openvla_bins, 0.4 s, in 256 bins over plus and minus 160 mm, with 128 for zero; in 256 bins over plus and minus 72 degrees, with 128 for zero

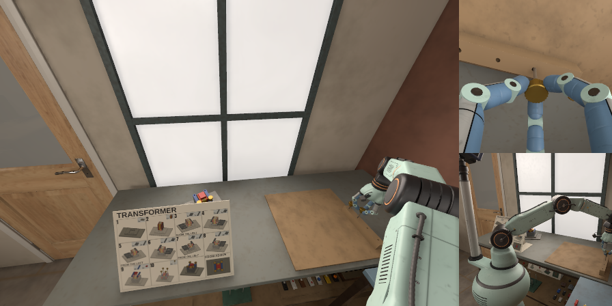R 642 271 735, -1 85 53, 12 -53 84, 19, tips 0 -16 146, 16 9 146, -15 8 146. Base. Camera 734, 0 -84 -53

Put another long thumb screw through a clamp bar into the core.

128 98 109 128 128 128 7 128 128 128 128 128 128 128 128 128 128 128 128
